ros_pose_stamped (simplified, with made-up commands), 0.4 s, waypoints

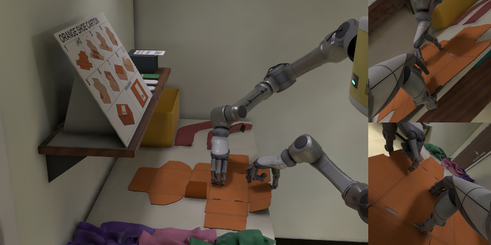R 534 -180 17, 3 2 -100, 13 99 2, 95, tips 10 -4 134, 25 109 135, 5 105 135, -11 109 131. L 401 -95 25, 21 -7 -97, -93 30 -22, 39, tips 13 -13 128, 16 -89 129, 7 -47 80, -10 -44 71. Base. Camera 673 1338 803, 0 -94 -35, -100 -1 1
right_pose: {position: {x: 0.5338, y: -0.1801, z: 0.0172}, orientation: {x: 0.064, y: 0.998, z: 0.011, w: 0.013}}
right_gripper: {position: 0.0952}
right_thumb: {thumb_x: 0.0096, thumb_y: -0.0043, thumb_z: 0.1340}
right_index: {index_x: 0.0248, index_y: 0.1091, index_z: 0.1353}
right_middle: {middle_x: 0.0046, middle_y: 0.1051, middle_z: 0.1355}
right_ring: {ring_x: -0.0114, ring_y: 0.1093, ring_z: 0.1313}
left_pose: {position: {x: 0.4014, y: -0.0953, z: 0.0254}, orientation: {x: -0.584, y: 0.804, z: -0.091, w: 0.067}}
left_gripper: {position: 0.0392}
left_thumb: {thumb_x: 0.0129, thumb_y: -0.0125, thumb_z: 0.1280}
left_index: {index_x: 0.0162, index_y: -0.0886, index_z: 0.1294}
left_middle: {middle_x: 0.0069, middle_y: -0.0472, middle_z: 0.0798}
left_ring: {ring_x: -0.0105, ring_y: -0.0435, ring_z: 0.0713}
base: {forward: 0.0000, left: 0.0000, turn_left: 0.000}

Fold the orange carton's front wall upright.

right_pose: {position: {x: 0.5276, y: -0.1838, z: -0.0025}, orientation: {x: 0.069, y: 0.998, z: -0.004, w: -0.001}}
right_gripper: {position: 0.0802}
right_thumb: {thumb_x: 0.0106, thumb_y: 0.0008, thumb_z: 0.1350}
right_index: {index_x: 0.0248, index_y: 0.1086, index_z: 0.1356}
right_middle: {middle_x: 0.0091, middle_y: 0.1033, middle_z: 0.1376}
right_ring: {ring_x: -0.0114, ring_y: 0.1097, ring_z: 0.1313}
left_pose: {position: {x: 0.4046, y: -0.0966, z: 0.0352}, orientation: {x: -0.583, y: 0.804, z: -0.090, w: 0.066}}
left_gripper: {position: 0.0384}
left_thumb: {thumb_x: 0.0132, thumb_y: -0.0139, thumb_z: 0.1277}
left_middle: {middle_x: 0.0070, middle_y: -0.0471, middle_z: 0.0790}
left_ring: {ring_x: -0.0104, ring_y: -0.0434, ring_z: 0.0718}
